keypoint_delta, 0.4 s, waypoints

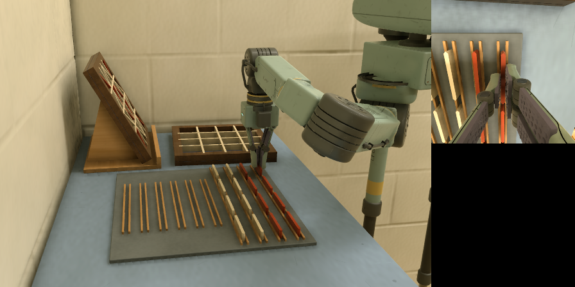R 108 416 1093, 0 100 0, 99 0 16, 5. Base. Camera 1281, 0 32 95, 100 0 0

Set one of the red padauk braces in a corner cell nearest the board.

R465454525505500503495500495 B500500500
